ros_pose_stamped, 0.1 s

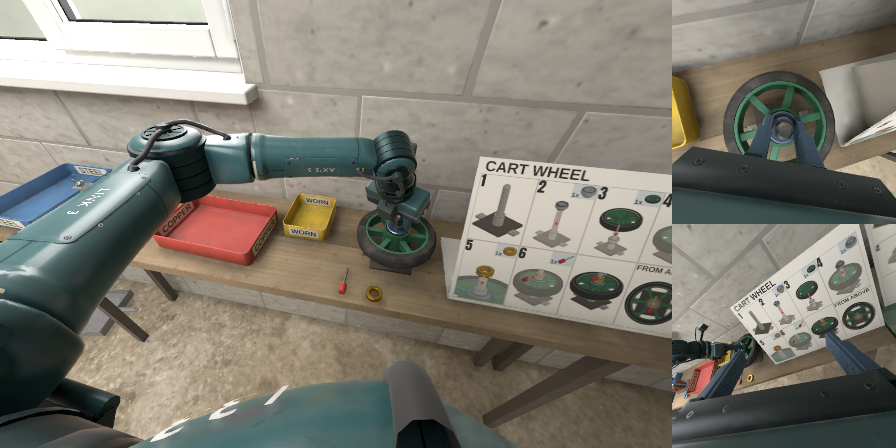R 344 -367 1102, 83 23 -51, 3 -93 -37, 110. L 554 -16 924, 38 -18 -91, -43 -90 -1, 29. Base. Head 14 43. Camera 110 20 1305, 71 17 -68, 24 -97 0
right_pose: {position: {x: 0.3439, y: -0.3675, z: 1.1016}, orientation: {x: -0.866, y: 0.076, z: -0.463, w: 0.174}}
right_gripper: {position: 0.1100}
left_pose: {position: {x: 0.5542, y: -0.0156, z: 0.9244}, orientation: {x: 0.952, y: -0.218, z: 0.211, w: 0.044}}
left_gripper: {position: 0.0292}
base: {forward: 0.0000, left: 0.0000, turn_left: 0.000}
head: {pan: 0.240, tilt: 0.750}

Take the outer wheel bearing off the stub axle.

right_pose: {position: {x: 0.3436, y: -0.3677, z: 1.1015}, orientation: {x: -0.866, y: 0.076, z: -0.463, w: 0.174}}
left_pose: {position: {x: 0.5542, y: -0.0156, z: 0.9564}, orientation: {x: 0.952, y: -0.218, z: 0.211, w: 0.044}}
left_gripper: {position: 0.0002}
